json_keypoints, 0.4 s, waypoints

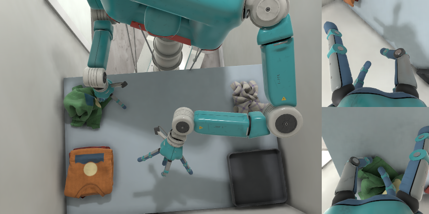R 346 -162 815, 10 6 -99, 94 -35 7, 22, tips 0 -18 123, 96 0 108, 0 18 123, -96 0 108. L 548 161 987, 78 -2 -62, -62 -14 -78, 34, tips 0 24 123, 92 0 112, 0 -24 123, -96 0 109. Base. Camera 463 119 1932, -12 -4 -99, -32 95 0
{"right": {"points": [333.9, -169.8, 934.1, 326.2, -155.0, 813.4, 365.7, -169.6, 816.4], "thumb": [0.0, -17.9, 123.2], "index": [96.3, 0.0, 108.3], "middle": [0.0, 17.7, 122.9], "ring": [-96.2, 0.0, 108.3]}, "left": {"points": [454.3, 163.8, 1060.8, 531.8, 157.1, 965.5, 565.2, 164.5, 1007.6], "thumb": [0.0, 23.9, 123.2], "index": [92.0, 0.0, 112.2], "middle": [0.0, -23.9, 123.0], "ring": [-95.9, 0.0, 108.9]}, "base": [0.0, 0.0, 0.000]}

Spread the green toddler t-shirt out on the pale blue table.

{"right": {"points": [337.0, -170.6, 930.0, 335.2, -158.1, 809.8, 362.9, -168.3, 811.9], "thumb": [0.0, -10.2, 123.3], "index": [96.4, 0.0, 108.2], "middle": [0.0, 10.7, 123.0], "ring": [-95.9, 0.0, 108.2]}, "left": {"points": [454.4, 163.8, 1060.8, 531.8, 157.1, 965.4, 565.4, 164.5, 1007.6], "index": [95.9, 0.0, 108.3], "middle": [0.0, -24.0, 123.0], "ring": [-96.3, 0.0, 108.8]}}
